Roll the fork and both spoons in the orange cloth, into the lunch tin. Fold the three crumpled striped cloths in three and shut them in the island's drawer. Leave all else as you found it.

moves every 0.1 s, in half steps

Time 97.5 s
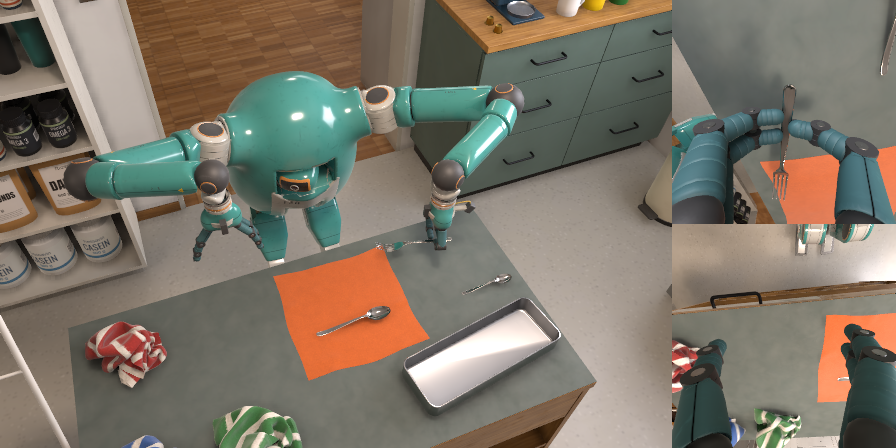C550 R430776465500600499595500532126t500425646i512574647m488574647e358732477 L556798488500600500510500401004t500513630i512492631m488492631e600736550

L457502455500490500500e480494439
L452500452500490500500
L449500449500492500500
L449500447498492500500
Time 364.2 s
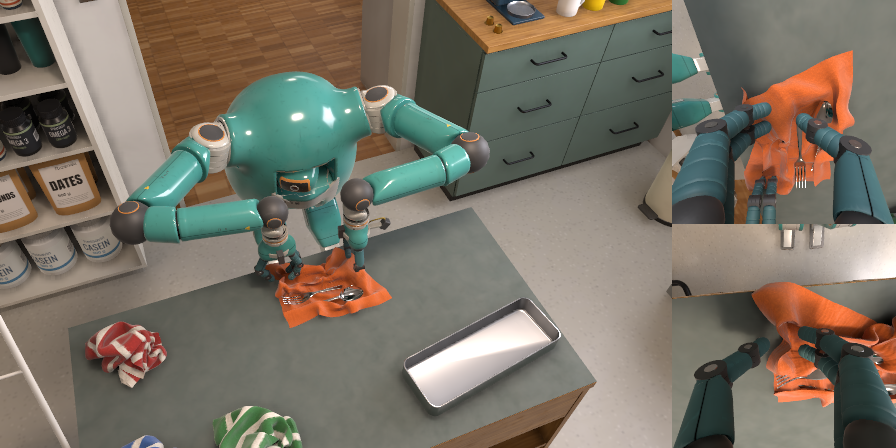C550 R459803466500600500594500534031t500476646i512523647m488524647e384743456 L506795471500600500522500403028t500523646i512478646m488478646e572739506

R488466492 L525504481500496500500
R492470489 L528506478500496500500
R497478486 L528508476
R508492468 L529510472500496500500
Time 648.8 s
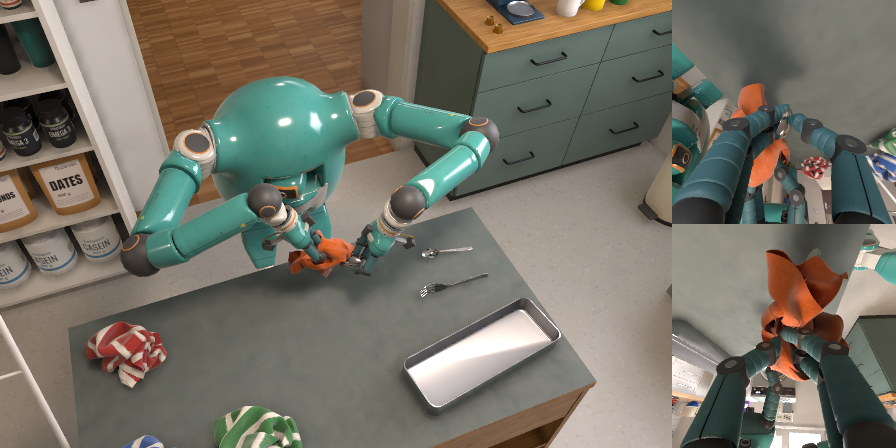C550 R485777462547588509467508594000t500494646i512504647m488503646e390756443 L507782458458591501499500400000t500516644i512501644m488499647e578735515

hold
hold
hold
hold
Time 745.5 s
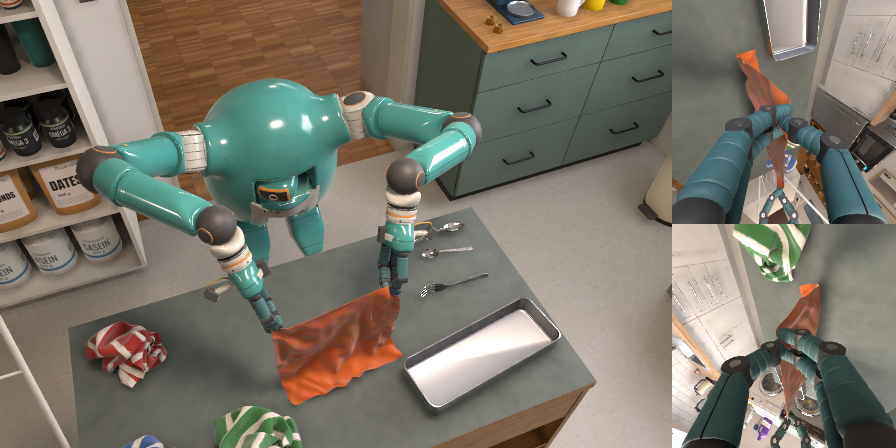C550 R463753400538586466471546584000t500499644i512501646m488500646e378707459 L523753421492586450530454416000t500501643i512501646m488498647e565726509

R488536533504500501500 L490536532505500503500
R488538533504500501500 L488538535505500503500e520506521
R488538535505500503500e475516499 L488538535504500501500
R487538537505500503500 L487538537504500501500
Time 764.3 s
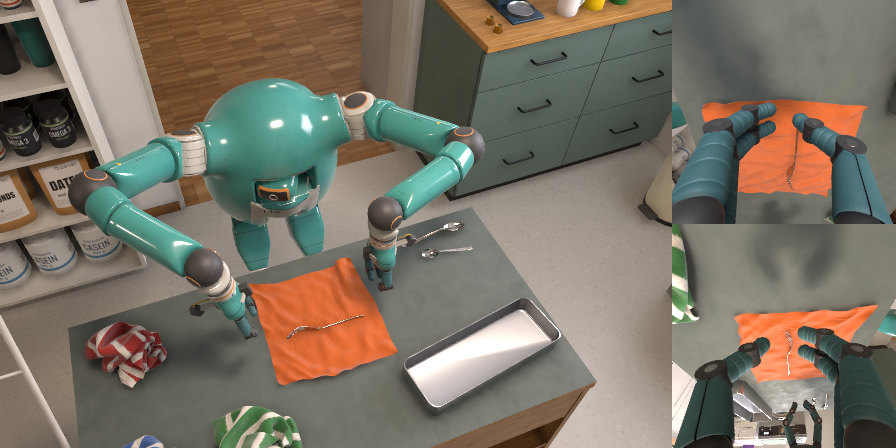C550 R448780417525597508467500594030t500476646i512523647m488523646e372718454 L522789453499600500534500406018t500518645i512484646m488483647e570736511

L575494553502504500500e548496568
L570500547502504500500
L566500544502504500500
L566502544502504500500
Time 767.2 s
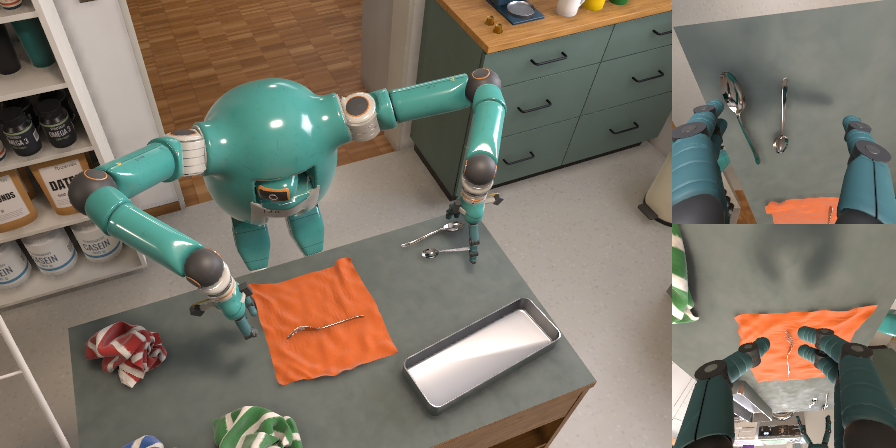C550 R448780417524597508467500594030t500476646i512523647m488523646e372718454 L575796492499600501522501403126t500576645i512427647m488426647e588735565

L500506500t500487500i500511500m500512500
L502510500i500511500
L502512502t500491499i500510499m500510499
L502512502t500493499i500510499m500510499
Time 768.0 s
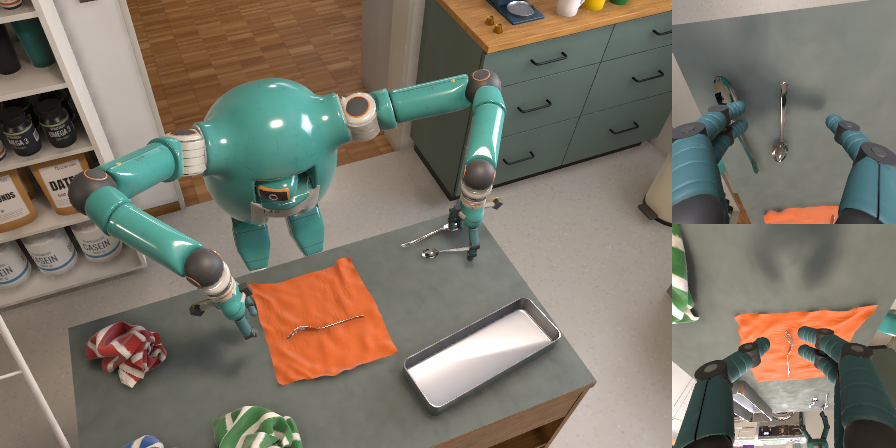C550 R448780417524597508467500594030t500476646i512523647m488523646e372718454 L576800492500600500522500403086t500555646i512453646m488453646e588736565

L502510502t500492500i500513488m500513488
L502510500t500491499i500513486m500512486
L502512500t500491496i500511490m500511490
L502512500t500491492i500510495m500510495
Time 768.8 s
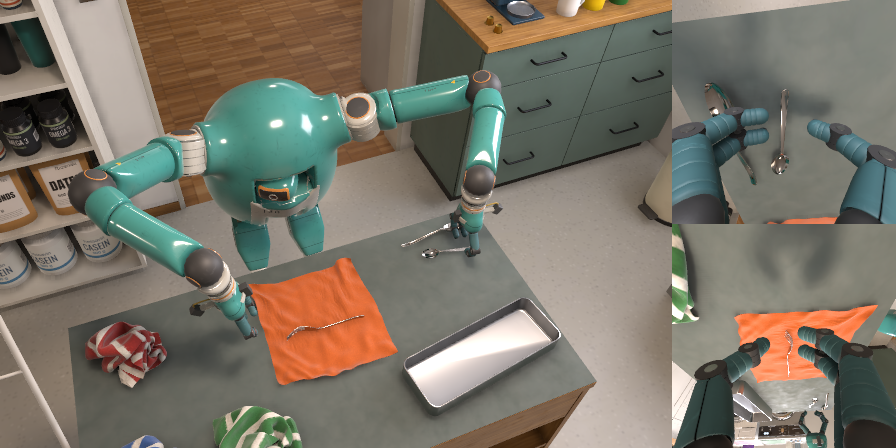C550 R448780417524597508467500594030t500476646i512523647m488523646e372718454 L577805492500600500522500403036t500531630i512478630m488478631e588737565

L500506500t500494499
Lt500495500
Li500500499m500500499
Lt500496499i500502499m500502499
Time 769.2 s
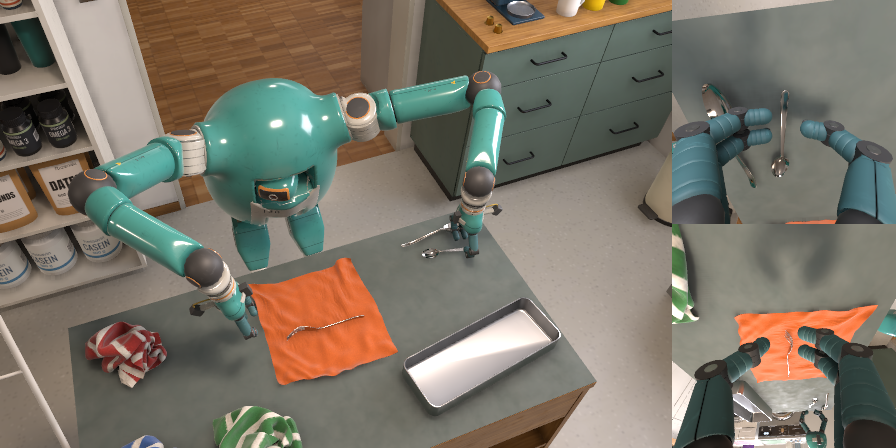C550 R448780417524597508467500594030t500476646i512523647m488523646e372718454 L577806492500600500522500403027t500525630i512480630m488481630e588737565

Lt500496500i500501500m500501500
Lt500497499i500502500m500502500
Lt500495498i500504499m500504499
Lt500499500i500501500m500501500
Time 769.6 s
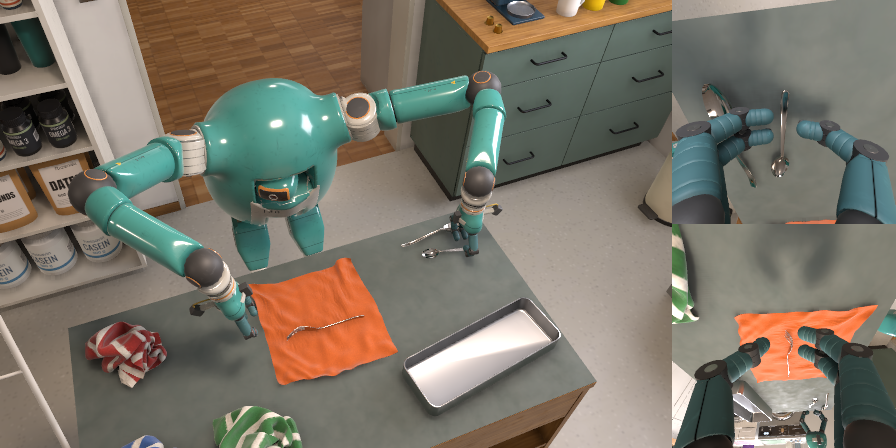C550 R448780417524597508467500594030t500476646i512523647m488523646e372718454 L577806492500600500522500403021t500521629i512482630m488483630e588737565

Li500499501m500498501
hold
Li500498501
L500502500
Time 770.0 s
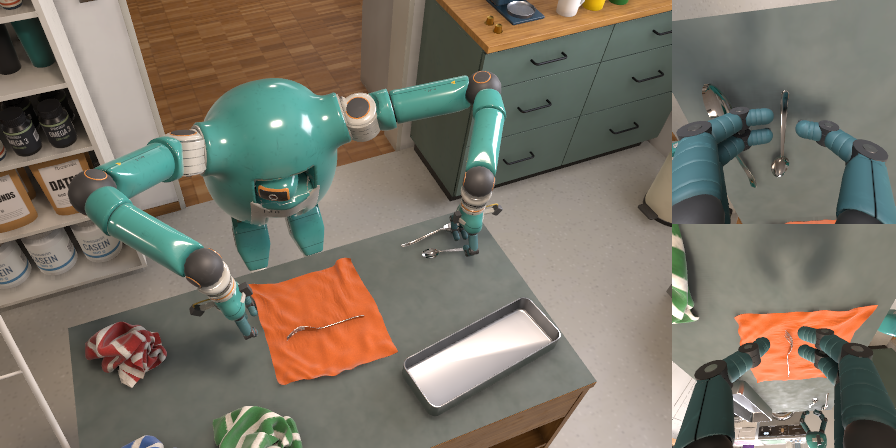C550 R448780417524597508467500594030t500476646i512523647m488523646e372718454 L577806492500600500522500403022t500520629i512482631m488481631e588737565

L501510504
L502516508
L501518506
L501516504
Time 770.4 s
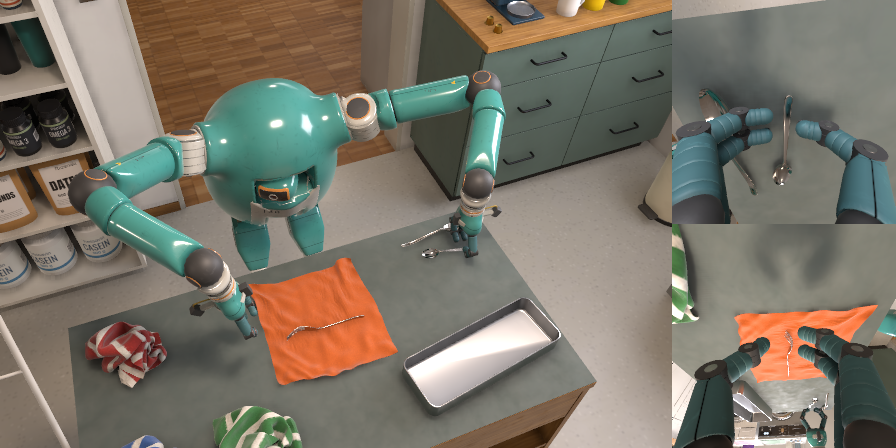C550 R448780417524597508467500594030t500476646i512523647m488523646e372718454 L577809493500600500522500403022t500520629i512481631m488481631e588737566

L498514502
L500512500
hold
hold
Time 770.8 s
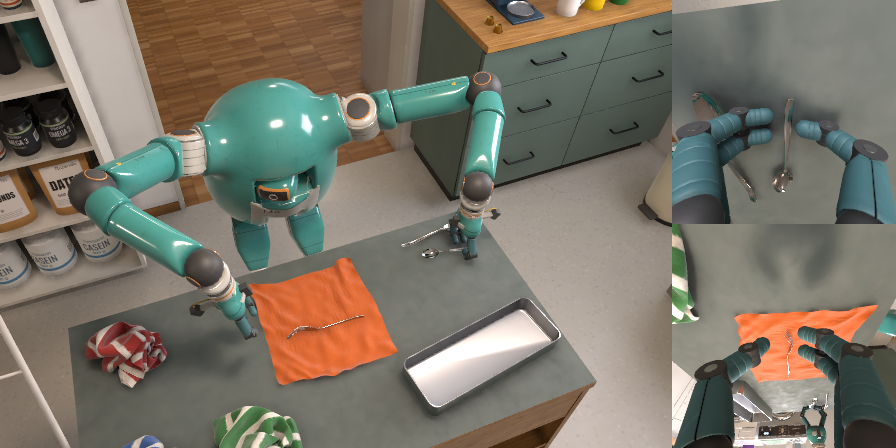C550 R448780417524597508467500594030t500476646i512523647m488523646e372718454 L577811493500600500522500403022t500520629i512481631m488481631e588738566

hold
L500500500
L500502500
hold
L500502500
L500504500
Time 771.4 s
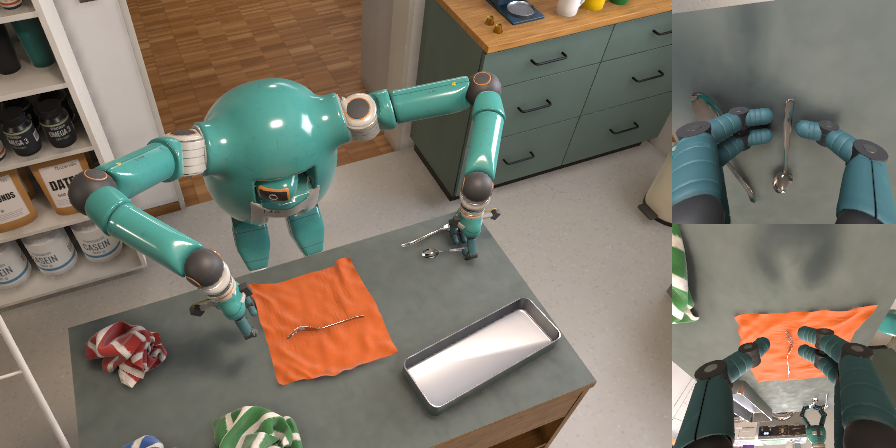C550 R448780417524597508467500594030t500476646i512523647m488523646e372718454 L577812493500600500522500403022t500520629i512481631m488481631e588738566

hold
L500504500
hold
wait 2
L500502500t500494500i500505500m500505500
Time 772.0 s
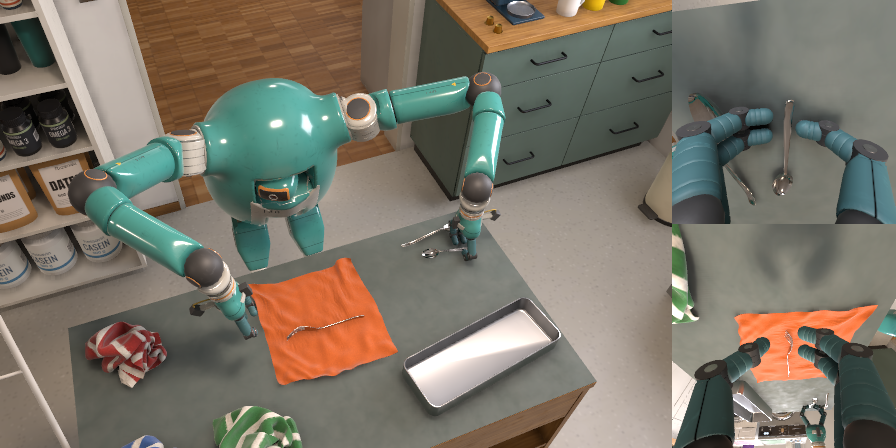C550 R448780417524597508467500594030t500476646i512523647m488523646e372718454 L577813493500600500522500403022t500520629i512481631m488481631e588738565

hold
L500504500i500505500m500505500
Lt500497500i500505500m500505500
Lt500498500i500505500m500505500
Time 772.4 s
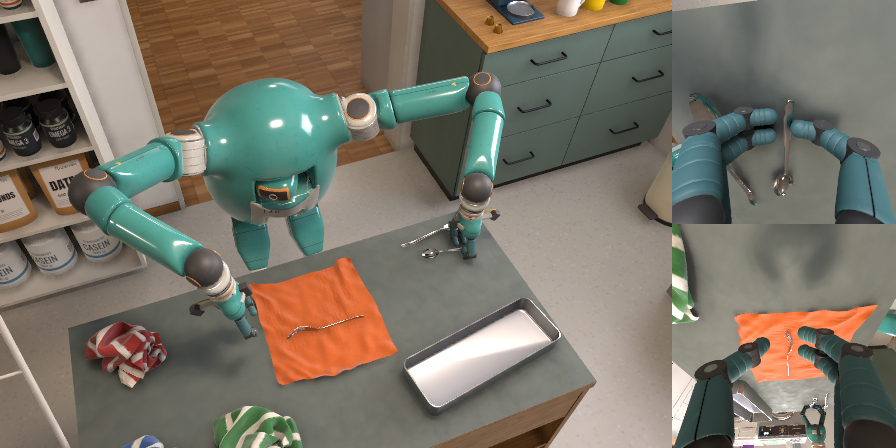C550 R448780417525597508467500594030t500476646i512523647m488523646e372718454 L577813493500600500522500403012t500515629i512486631m488486631e588738565

L500502498t500498500i500505500m500505500
Lt500497500i500505500m500505500
Lt500496500i500505500m500505500
L500502500i500505500m500505500
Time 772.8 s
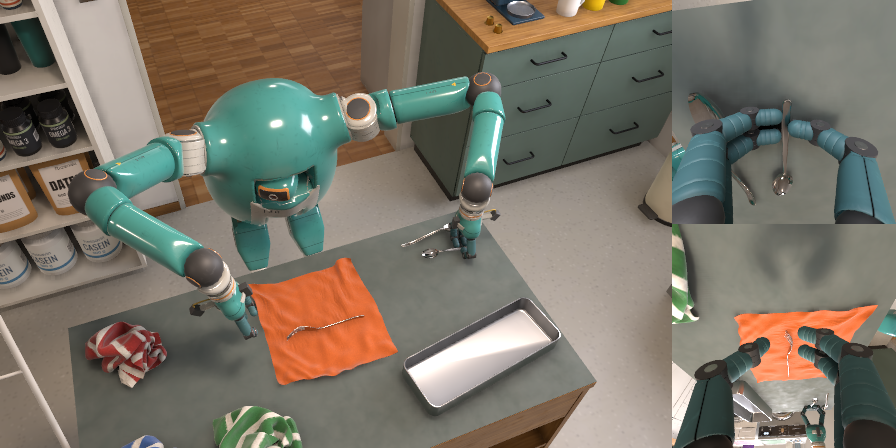C550 R448780417524597508467500594030t500476646i512523647m488523646e372718454 L577813493500600500522500403004t500512629i512491631m488491631e588738565

Lt500501500i500501500m500505500
Lt500499499i500501499m500501499
Lt500497498i500502498m500501498
hold
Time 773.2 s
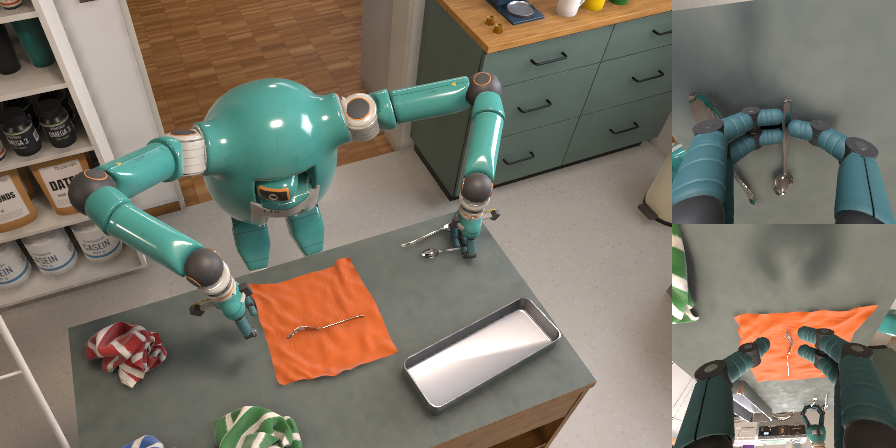C550 R448780417524597508467500594030t500476646i512523647m488523646e372718454 L577813493500600500522500403003t500512629i512492631m488492631e588738565

Li500503499m500502499
Lt500497499
hold
hold
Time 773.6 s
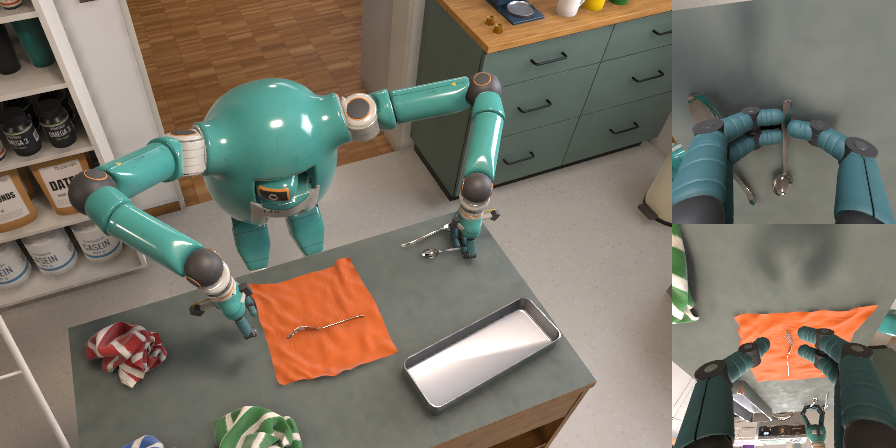C550 R448780417524597508467500594030t500476646i512523647m488523646e372718454 L577813493500600500522500403003t500512629i512492630m488492630e588738565

L500496500
L500490500
L500486500
L500484500t500495497i500503499m500503499
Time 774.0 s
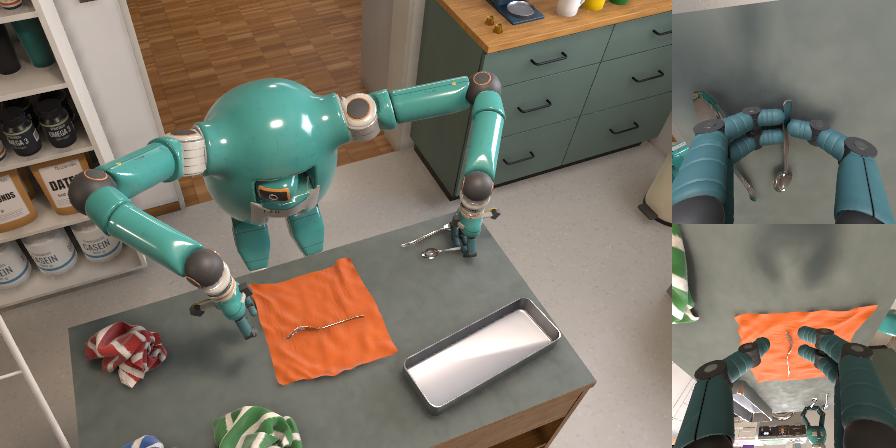C550 R448780417524597508467500594030t500476646i512523647m488523646e372718454 L577811493500600500522500403002t500512630i512492630m488493630e588738566

L500484500
L500484500
L500484500
L500486500
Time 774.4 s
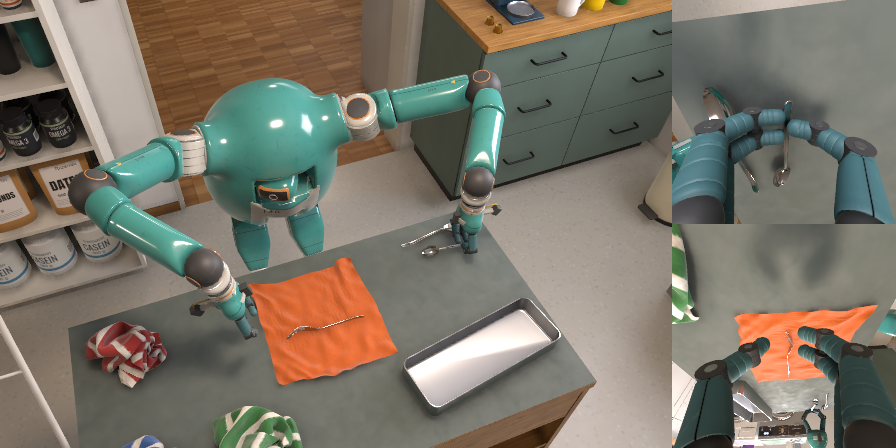C550 R448780417524597508467500594030t500476646i512523647m488523646e372718454 L577807493500600500522500403001t500512630i512493630m488494630e588737566

hold
Lt500494496i500503499
hold
hold
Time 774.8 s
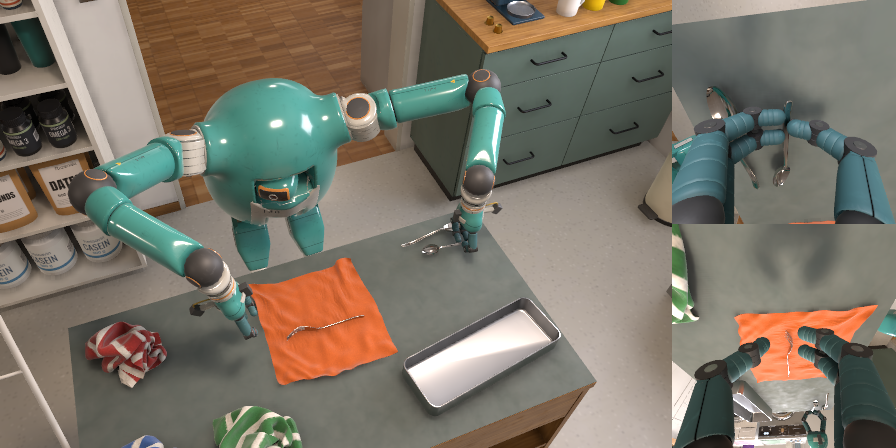C550 R448780417524597508467500594030t500476646i512523647m488523646e372718454 L577806493500600500522500403001t500512630i512493630m488494630e588737566

L489490494
L478482490
L473480485498502500500
L470480481
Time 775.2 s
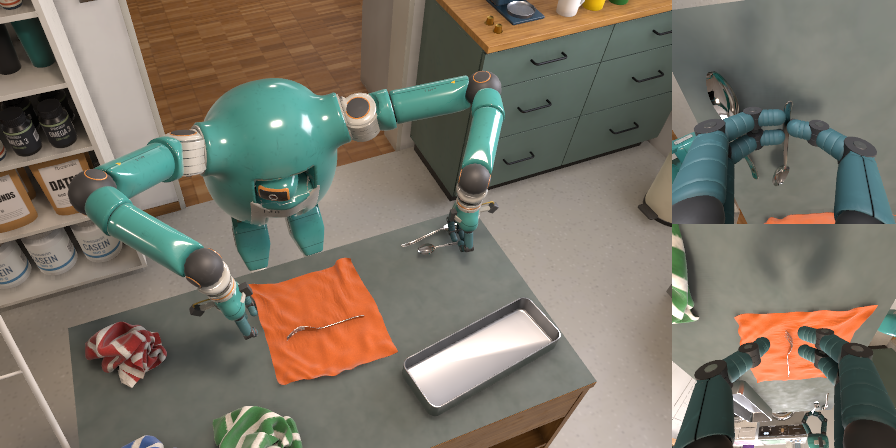C550 R448780417524597508467500594030t500476646i512523647m488523646e372718454 L573803491500600500522500402001t500512630i512493630m488494630e588737564

L466482480500500500500
L461488479
L458490472500498500500t500494495i500502500m500501500
L455488466500496500500
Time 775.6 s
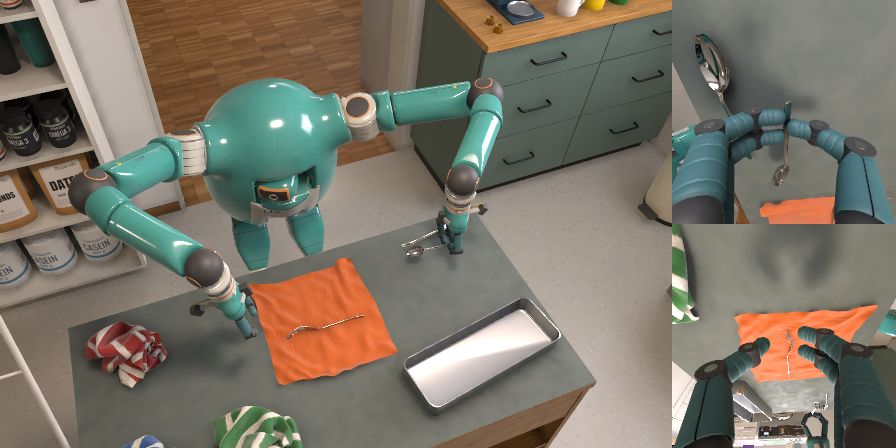C550 R448780417524597508467500594030t500476646i512523647m488523646e372718454 L564800485500600500523499403001t500512630i512493630m488494630e588739555

L451490459
L447490455500496500500
L443490450e489506431
L443492446500498500500e484502428
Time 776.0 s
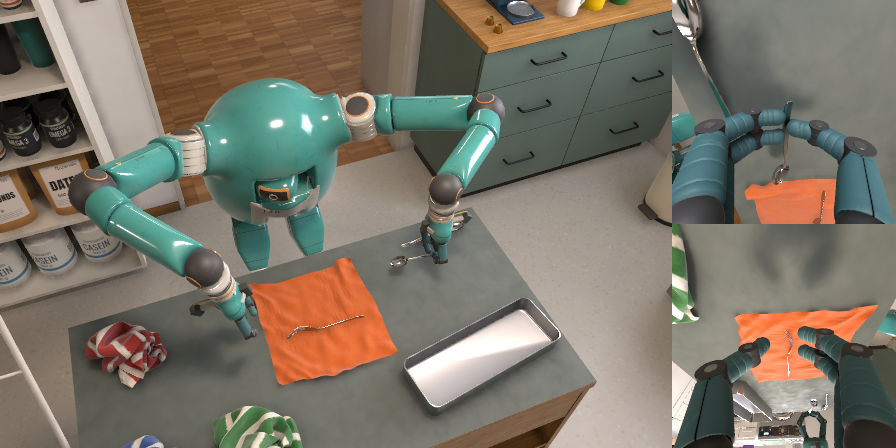C550 R448780417524597508467500594030t500476646i512523647m488523646e372718454 L553798476500600500525500403001t500512630i512493630m488494630e587740543

L440492442500496500500
L438492443
L438494443498498500500
L436496443498496500500t500493495i500501501
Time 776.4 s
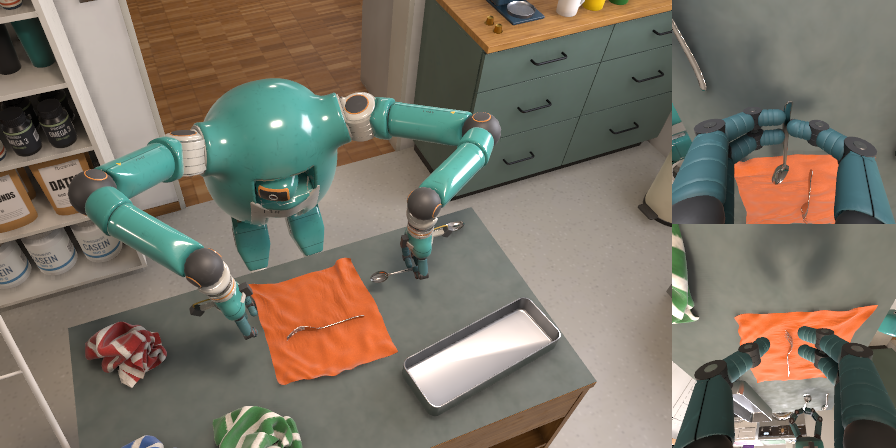C550 R448780417524597508467500594030t500476646i512523647m488523646e372718454 L538796462500600499528499404001t500512630i512493630m488494630e579742522

L436496445
L439498447500496500500
L437500449
L433502448498498500500e449496439
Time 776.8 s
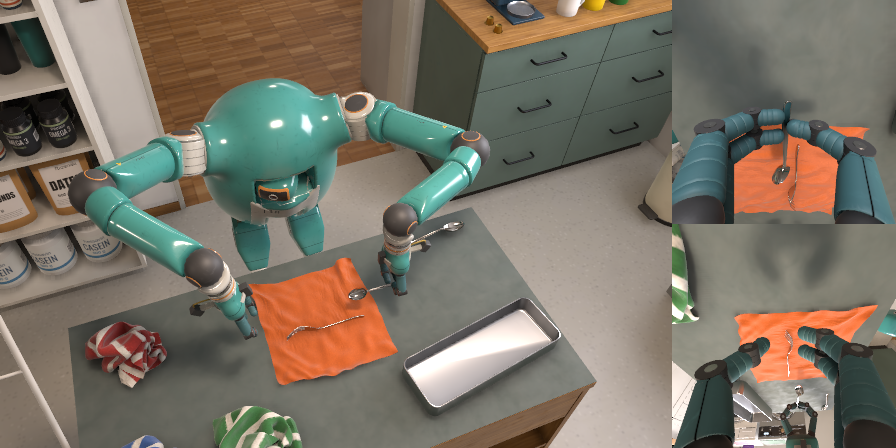C550 R448780417524597508467500594030t500476646i512523647m488523646e372718454 L526796452500600500530500405001t500511630i512492631m488493631e572743511

L429504447498498500500
L426508445500496500500
L429512447500496500500
L436512453498498500500
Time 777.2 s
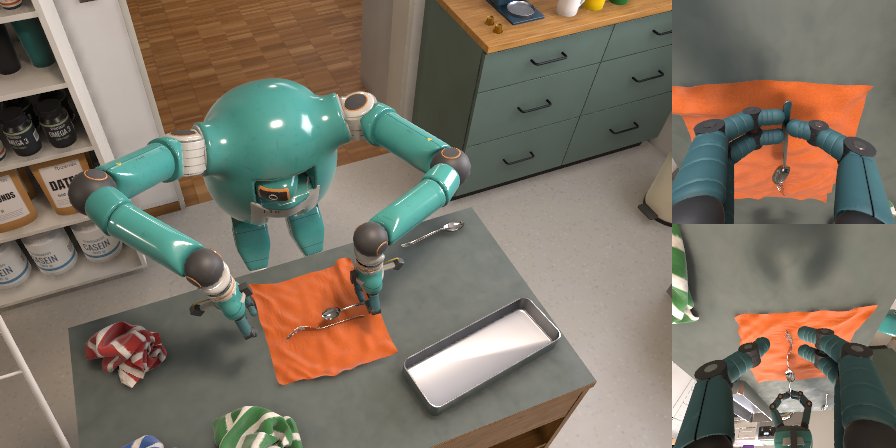C550 R448780417524597508467500594030t500476646i512523647m488523646e372718454 L510798440500600500532500405002t500511630i512492631m488493631e558744497

L450512465498498500500
L462514475498496500500
L477516484
L489518494
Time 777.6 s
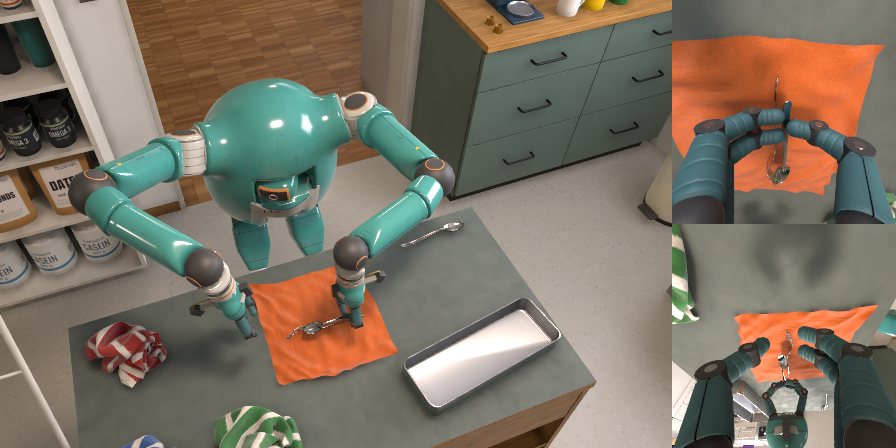C550 R448780417524597508467500594030t500476646i512523647m488523646e372718454 L502801434500600500534500406002t500511630i512492631m488493631e550746491

L494520499
L496520499
L498514498
hold
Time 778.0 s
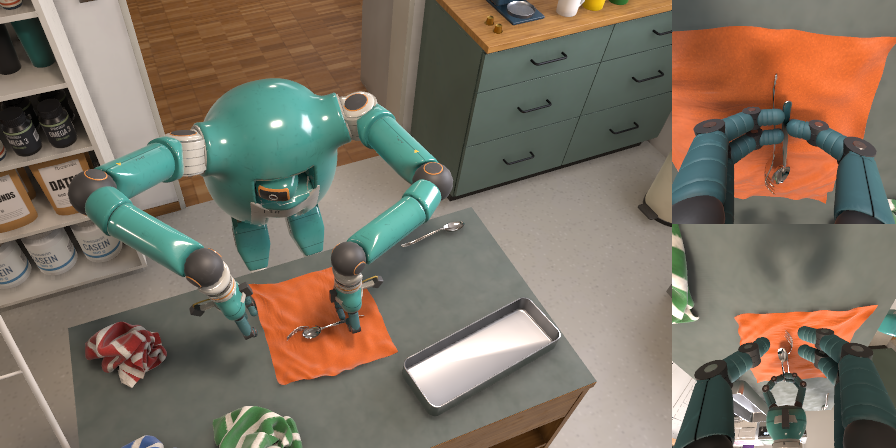C550 R448780417524597508467500594030t500476646i512523647m488523646e372718454 L501805433500600499534499406002t500511630i512492631m488493631e550748491

hold
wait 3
L498502500
L494504499
L492506500
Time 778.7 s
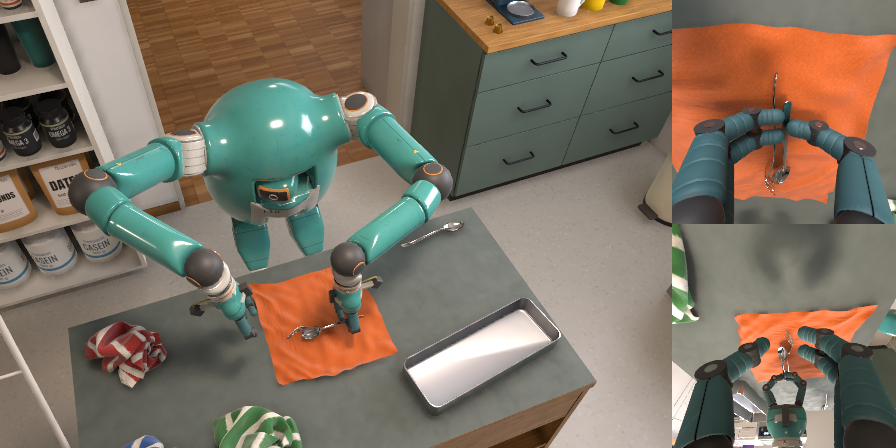C550 R448780417524597508467500594030t500476646i512523647m488523646e372718454 L500805433500600499534499406002t500511630i512492631m488493631e549748490

L494506499
L494506499
L494506499
L494506499
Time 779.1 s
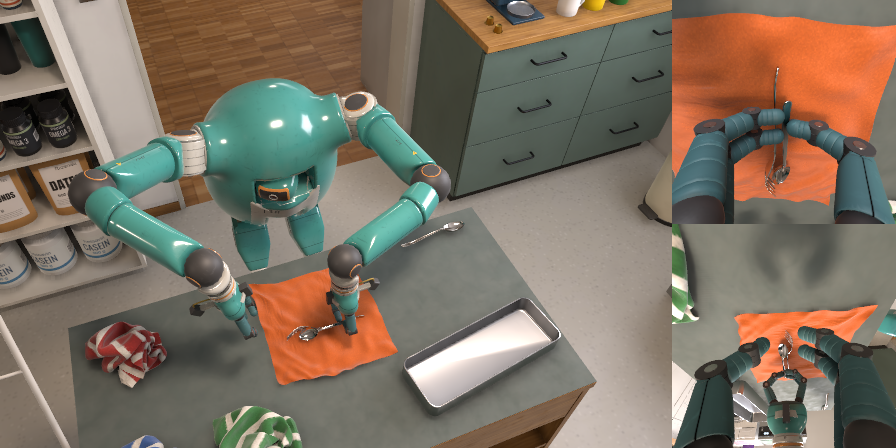C550 R448780417524597508467500594030t500476646i512523647m488523646e372718454 L499806433500600499534499406002t500511630i512492631m488493631e548749490

L494506499
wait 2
L500500500
hold
Lt500495496m500501500
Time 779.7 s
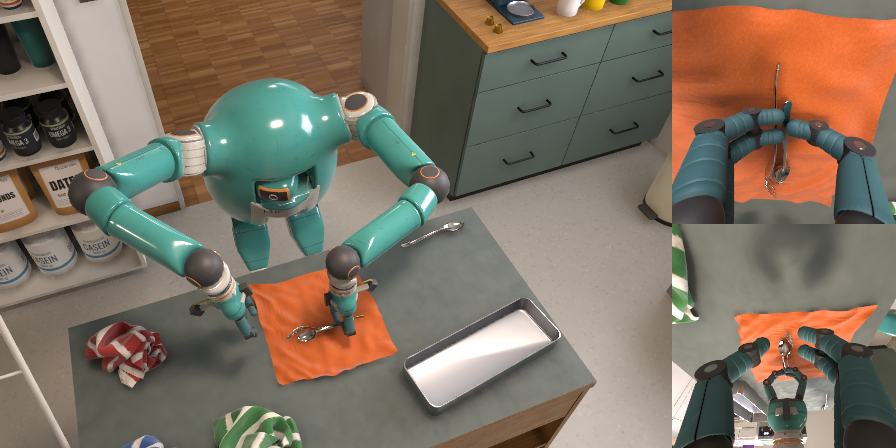C550 R448780417524597508467500594030t500476646i512523647m488523646e372718454 L498807433500600499534499406002t500511630i512492631m488493631e548749489

Lt500498499i500501500
Lt500501500i500499500m500499500
Lt500502500i500498500m500498500
Lt500504500i500496500m500496500
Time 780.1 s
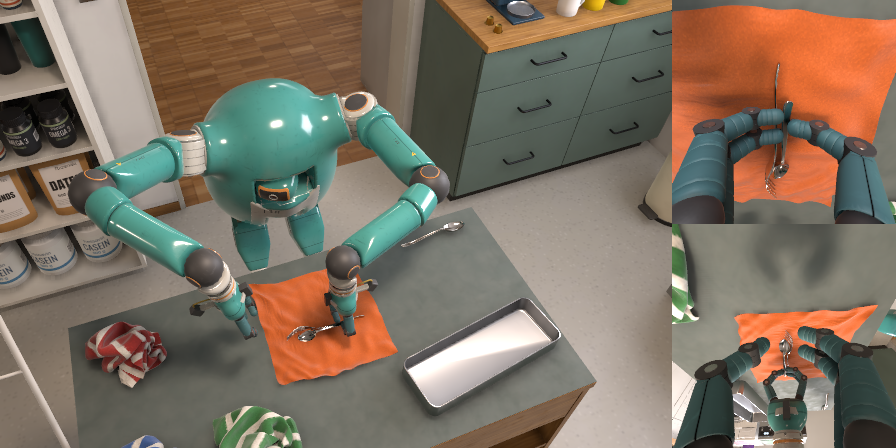C550 R448780417524597508467500594030t500476646i512523647m488523646e372718454 L498807433500600499534499406003t500512630i512491631m488492631e548749489

Lt500505500i500494500m500494500
Lt500507500i500490500m500490500
Lt500505499i500492500
hold
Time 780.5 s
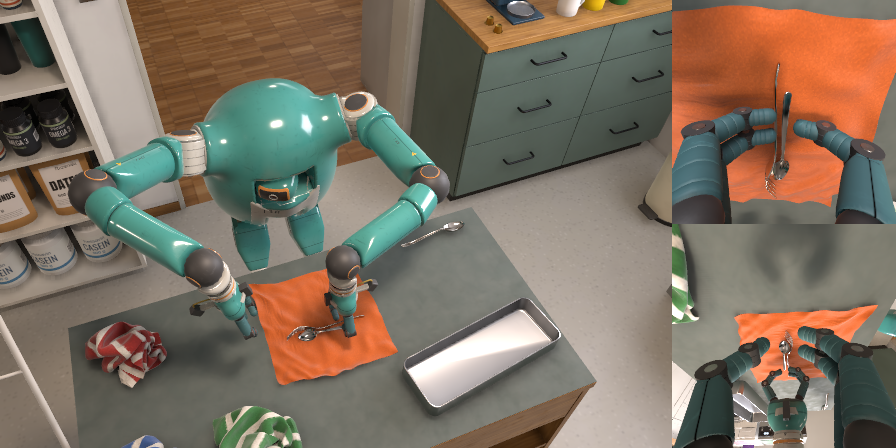C550 R448780417524597508467500594030t500476646i512523647m488523646e372718454 L498807433500600499534499406019t500519630i512483631m488484631e548749489

hold
hold
hold
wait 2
L500488500
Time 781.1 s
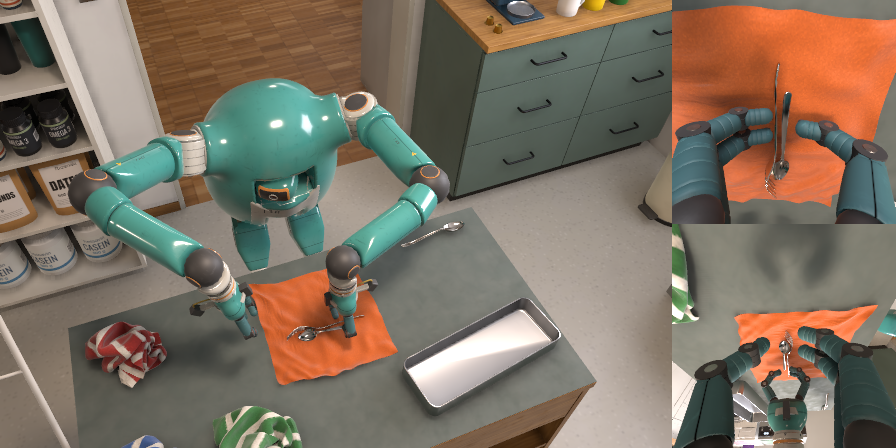C550 R448780417524597508467500594030t500476646i512523647m488523646e372718454 L498807433500600499534499406022t500520629i512481631m488481631e548749489

L500476500
L502472502502500500500
L502474502
L502478502
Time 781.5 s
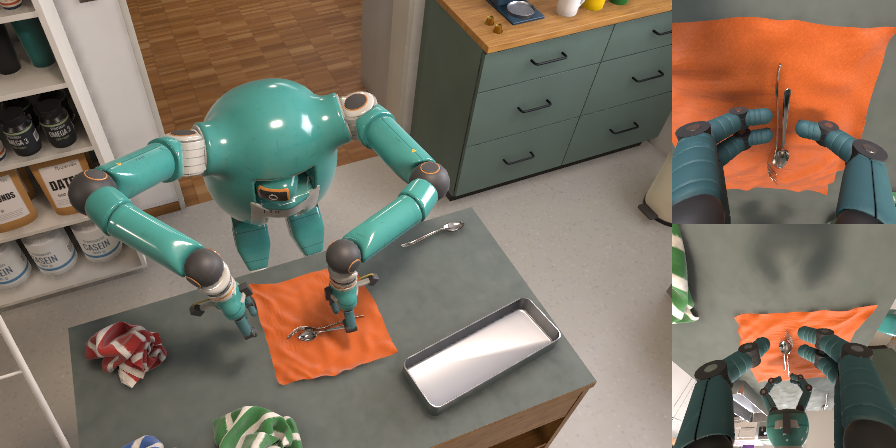C550 R448780417524597508467500594030t500476646i512523647m488523646e372718454 L498801433500600500534500406022t500520629i512481631m488481631e548746490

L507478505
L515478513500496500500
L525478526500494500500
L539480543500494500500
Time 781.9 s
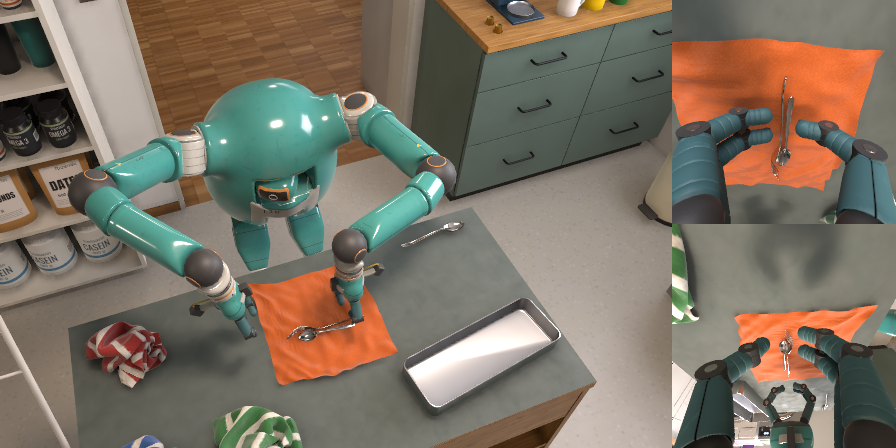C550 R448780417525597508467500594030t500476646i512523647m488523646e372718454 L504796439500600500537500407022t500520629i512481631m488481631e554743494

L552480557502492500500
L560482566502492500500
L563482573502492500500
L566484577502494500500
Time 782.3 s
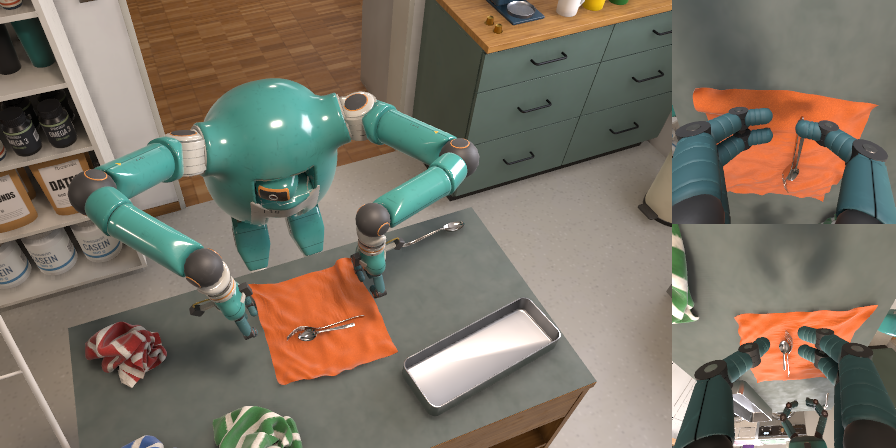C550 R448780417525597508467500594030t500476646i512523647m488523646e372718454 L515792453501600500542500409022t500520629i512481631m488481631e566741504

L565488575500494500500
L559494572500492502500
L554498567502492502500e547490572
L549500566502494500500e539486574
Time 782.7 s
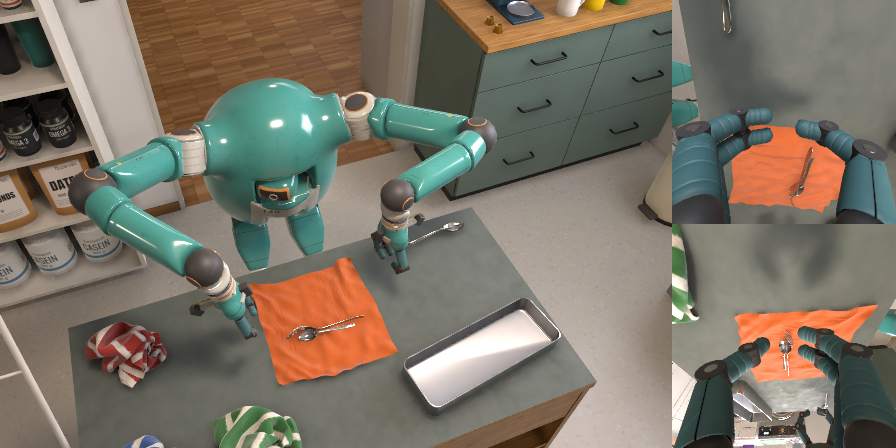C550 R448780417525597508467500594030t500476646i512523647m488523646e372718454 L528791468500600500547500412022t500520629i512481631m488481631e578739521

L550504570502494500500
L551510574502492500500
L551512574502492500500
L549516572502494500500
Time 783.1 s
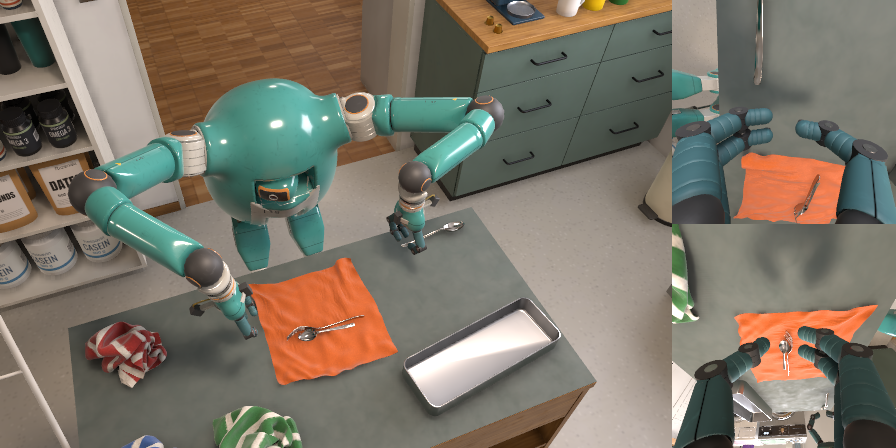C550 R448780417525597508467500594030t500476646i512523647m488523646e372718454 L539794484500600500552500414022t500520629i512481631m488481631e586738540

L544518567500494500500
L538518560500492500500
L532520551500492500500
L523520534502494500500
